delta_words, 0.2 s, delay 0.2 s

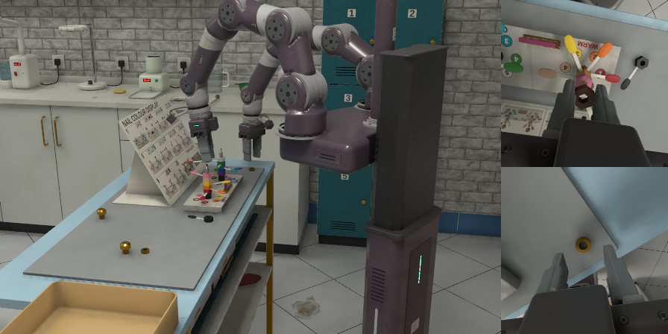R 1 636 2091, -1 100 1, 61 0 79, 44. L -131 533 1751, 16 99 -3, -20 1 -98, 23. Base. Camera 698, 0 31 95, 100 1 0

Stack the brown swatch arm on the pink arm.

R right 0 L left 2 down 15 near 1 close 6 B500500500
